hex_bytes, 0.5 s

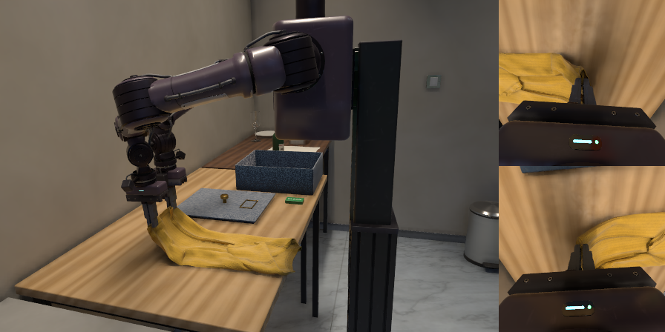R -268 442 1135, 5 100 -3, 95 -5 -31, 3. L -297 442 1001, 6 100 0, -95 6 31, 3. Base. Camera 1333, -1 27 96, 100 4 0

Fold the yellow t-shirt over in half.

8018087FC800800800FE38037F37F3800800800FE7800800800
